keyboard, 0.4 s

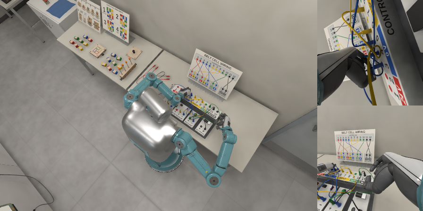R 264 1326 445, -51 70 49, 70 0 72, 9, tips 17 30 106, 18 64 108, 7 44 75. L 45 1475 793, -11 53 84, -99 2 -14, 0, tips 17 -36 106, 19 -55 107, 6 -44 67. Base. Camera 2387, -12 91 39, 99 13 0

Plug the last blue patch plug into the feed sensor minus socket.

R> x1 L> d1 r27 s10 z12 thumb 0 3 -1 index -2 -4 0 middle 0 2 4
